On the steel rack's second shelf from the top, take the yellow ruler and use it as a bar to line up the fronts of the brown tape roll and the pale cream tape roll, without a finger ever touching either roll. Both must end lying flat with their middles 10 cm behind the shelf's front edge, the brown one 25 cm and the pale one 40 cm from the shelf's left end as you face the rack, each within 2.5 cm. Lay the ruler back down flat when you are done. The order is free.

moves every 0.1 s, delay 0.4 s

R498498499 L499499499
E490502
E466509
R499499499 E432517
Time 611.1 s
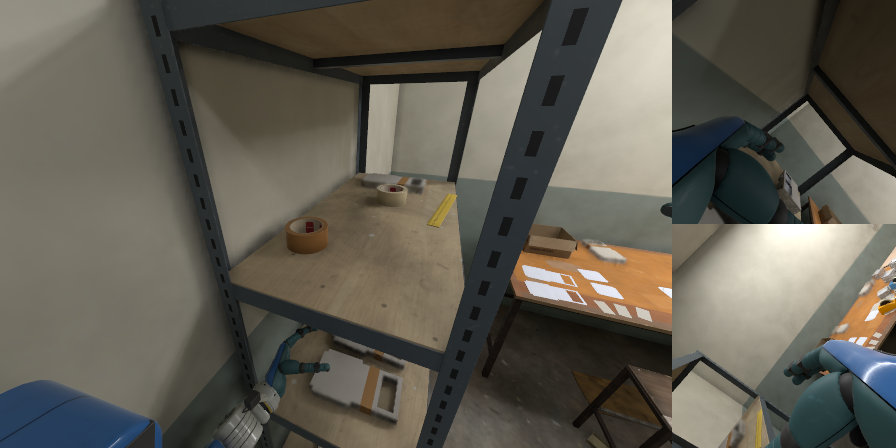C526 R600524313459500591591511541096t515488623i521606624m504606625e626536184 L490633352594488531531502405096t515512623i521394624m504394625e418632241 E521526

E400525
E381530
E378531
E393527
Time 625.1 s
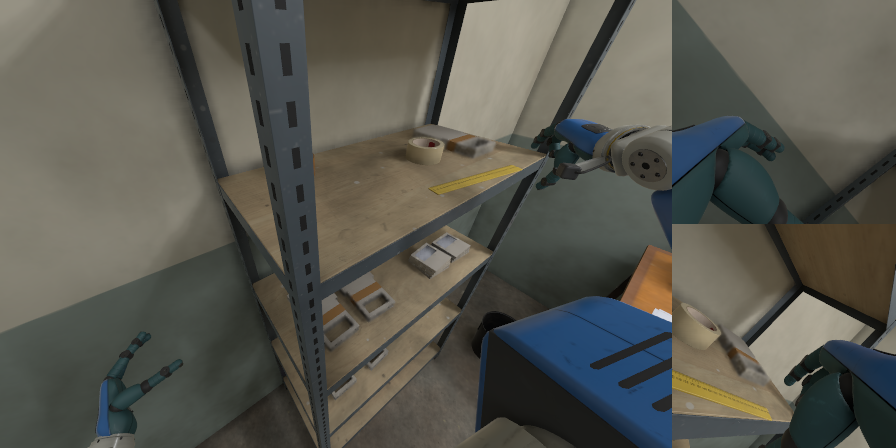C537 R605549370508584554509445583049t515503624i515589623m506544574e627578271 L408629312547488588588502453096t515512623i521394624m504394625e433628181 E477537

R490496519487488499500t499503500i500498500m500500499
R490496519487487499500t500501500i499500500m500500501
R490502519487487498500t500503499i500497499m500500499
R490510519487487498500t501505499i501495498m500500497
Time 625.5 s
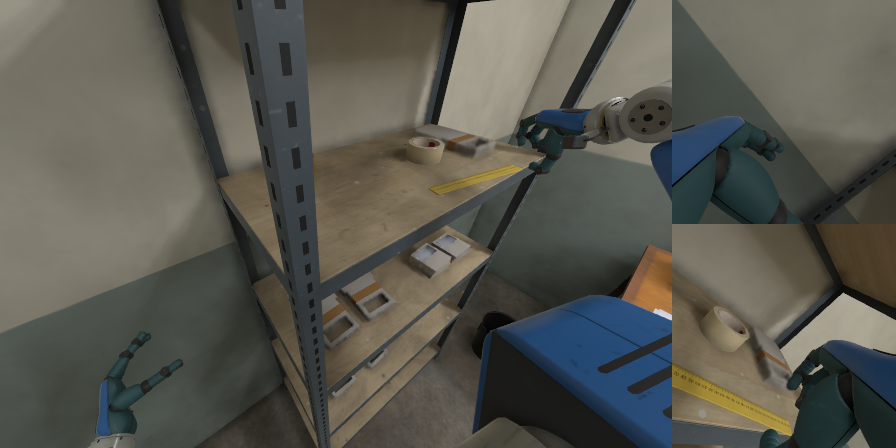C537 R602548378502593538491462592031t516515609i516578608m506544574e627564280 L408629312547488588588502453096t515512623i521394624m504394625e433628181 E477537

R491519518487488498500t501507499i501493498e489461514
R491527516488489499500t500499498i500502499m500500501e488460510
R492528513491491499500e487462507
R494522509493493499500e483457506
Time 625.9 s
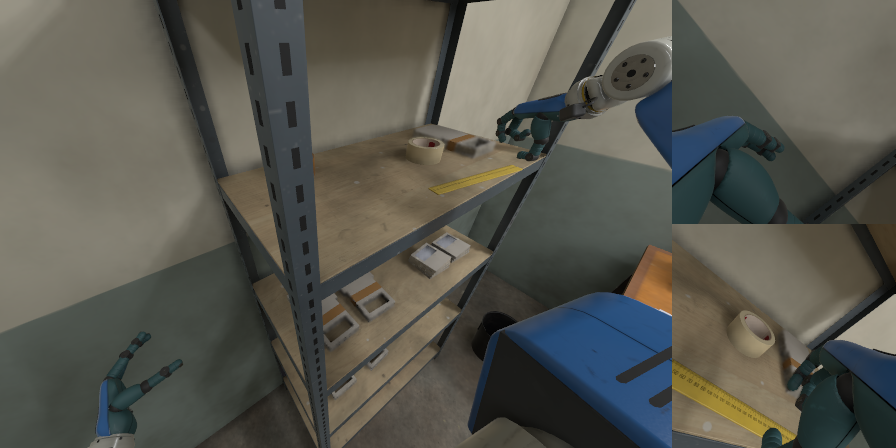C537 R598550386499598519473482595029t515517609i516577608m506544574e624547288 L408629312547488588588502453096t515512623i521394624m504394625e433628181 E477537

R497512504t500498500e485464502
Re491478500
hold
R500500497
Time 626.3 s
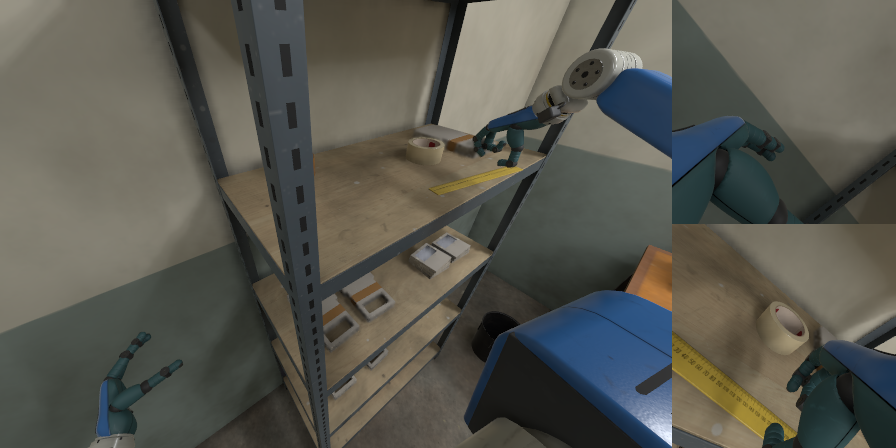C537 R594561392500600502459498591027t516518607i516577607m506543574e618531292 L408629312547488588588502453096t515512623i521394624m504394625e433628181 E477537

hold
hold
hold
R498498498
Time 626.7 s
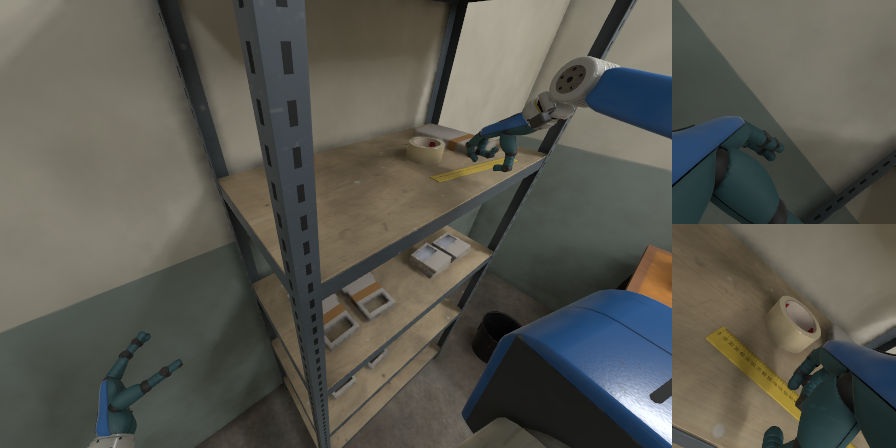C537 R594562394500600500457500590029t516517607i516577607m506544574e617525292 L408629312547488588588502453096t515512623i521394624m504394625e433628181 E477537

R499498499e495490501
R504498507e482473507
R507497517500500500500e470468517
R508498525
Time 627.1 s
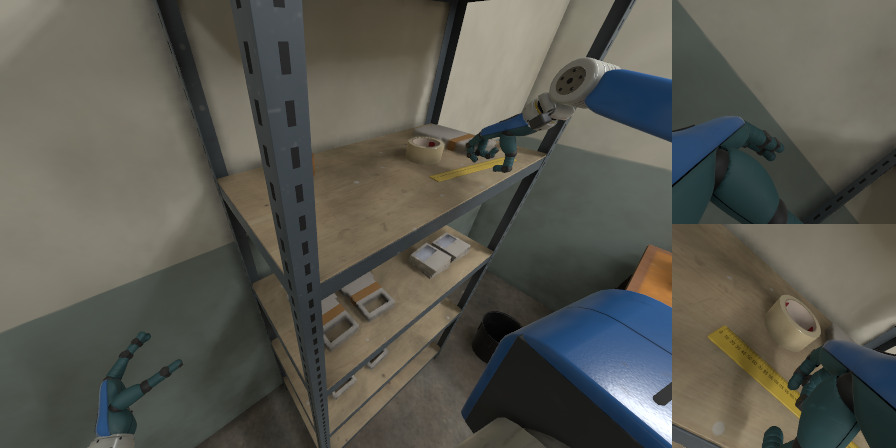C537 R594563394500600500457500590029t516517607i516577607m506544574e616525292 L408629312547488588588502453096t515512623i521394624m504394625e432628181 E477537

R508499529
R507500526500499500500
R506500520
R505500509
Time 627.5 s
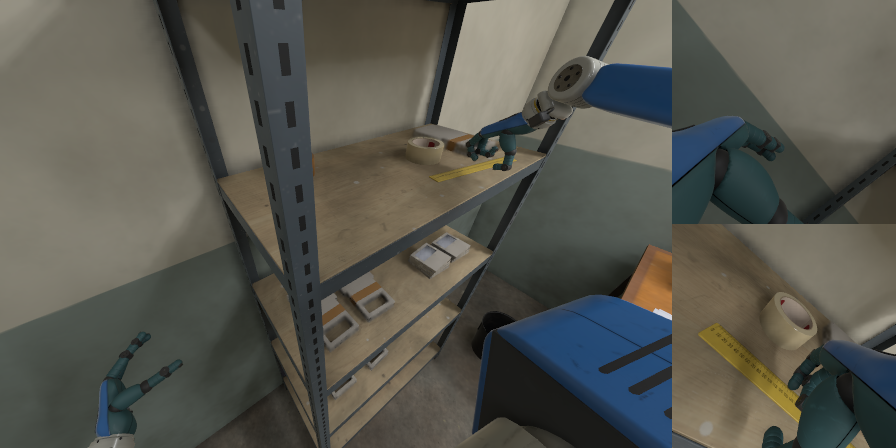C537 R596563399500600500457500590029t516517607i516578607m506544574e606515298 L408629312547488588588502453096t515512623i521394624m504394625e432628181 E477537

hold
R501497496
hold
hold
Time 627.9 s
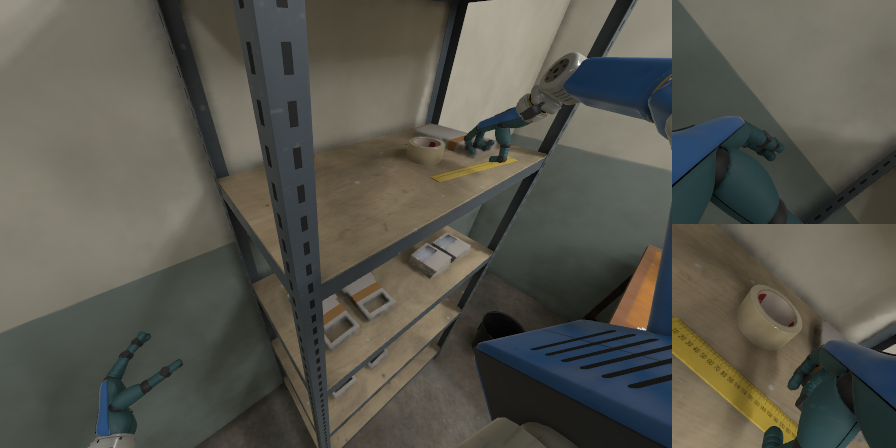C537 R599563409500600500456500590029t516517607i516578607m506544574e596518308 L408629311547488588588501453096t515512623i521394624m504394625e433628180 E477537

hold
R498509499e507506498
R497518498e511509497
R499520497
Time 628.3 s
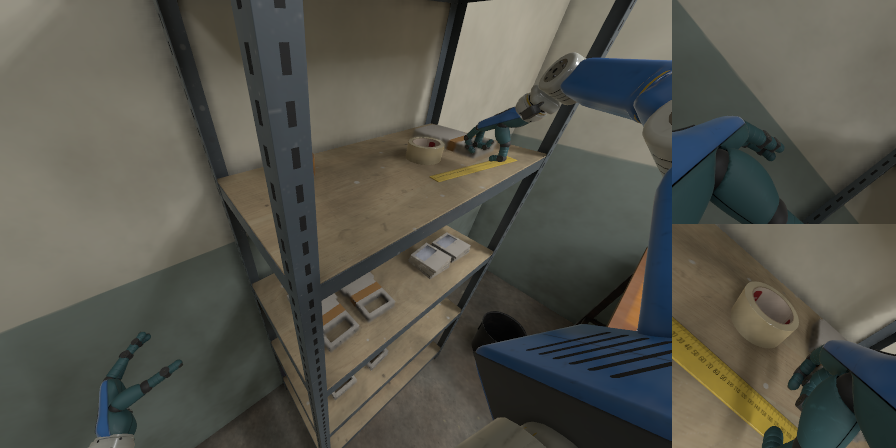C537 R600563409500600500456500590029t516517607i516578607m506544574e596518309 L408629312547488588588502453096t515512623i521394624m504394625e432628181 E477537

R500515497
R499508497
hold
hold
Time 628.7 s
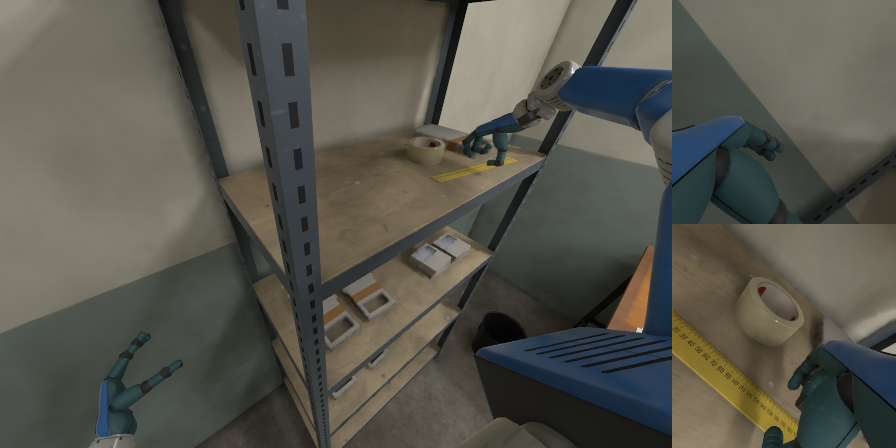C537 R599569409500600500456500590029t516517607i516578607m506544574e599520307 L408629311547488588588502453096t515512623i521394624m504394625e433628181 E477537

R499500499
Rt501499500
hold
Rt501499500
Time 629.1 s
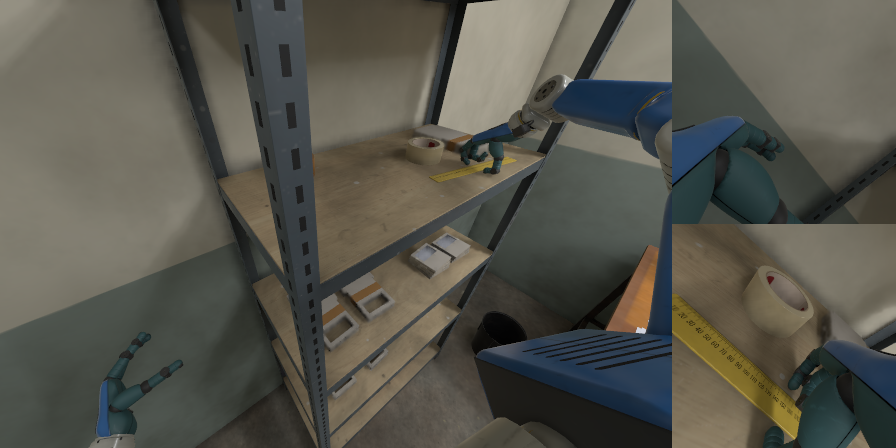C537 R599572409500600500456500590029t515517607i516578607m506544574e600521308 L408629312547488588588502453096t515512623i521394624m504394625e433628181 E477537

hold
R499499498t501504500i500495501
Rt501505500
hold
R500499498t501504500i501495500
Ri501495500
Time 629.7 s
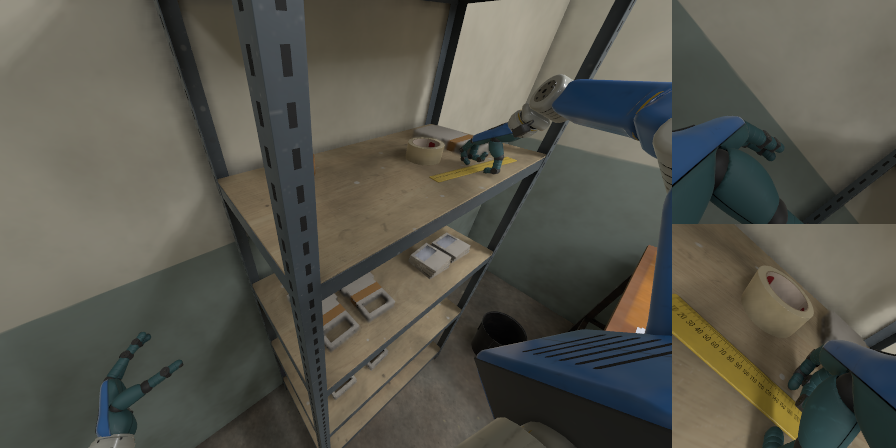C537 R599572409500600500456500590029t515517607i516577607m506544574e599521308 L408629312547488588588502453096t515512623i521394624m504394625e433628181 E477537

Ri500495500
Ri500495500
Rt500503499i500495500
Rt500499500i500499500
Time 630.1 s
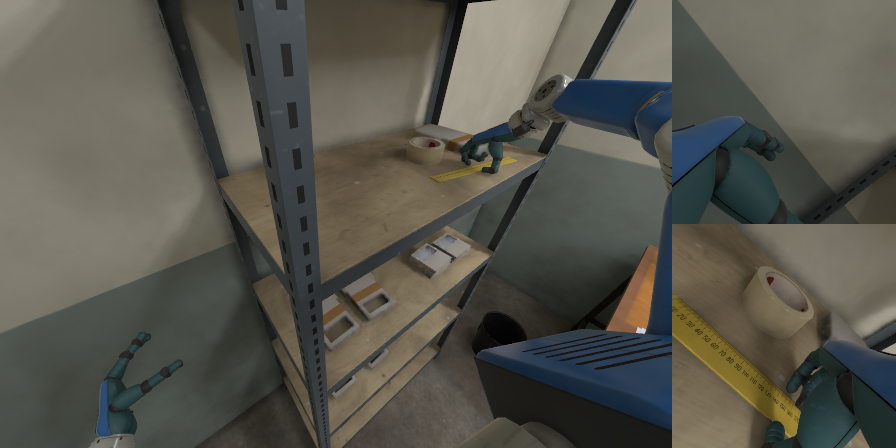C537 R599572409500600500456500590021t517522607i517571608m506544574e600521308 L408629312547488588588502453096t515512623i521394624m504394625e433628181 E477537

Rt500503499i501497499m500500499
Rm500500497
Rt500505499i501496499
Rm500500497
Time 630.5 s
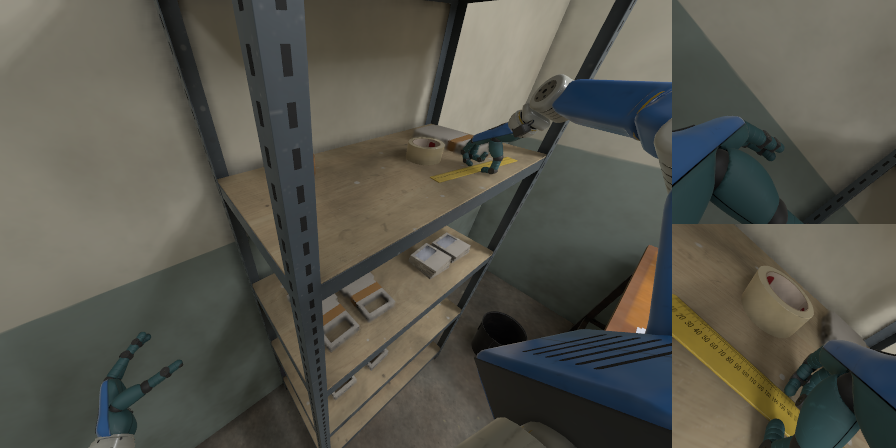C537 R599572409500600500456500590018t517523607i517567608m506544574e600521308 L408629312547488588588502453096t515512623i521394624m504394625e433628181 E477537

Rt500505498i501494498m500500497
Rm500500497
R499498499
R499490499t500506497i501492497m500500498
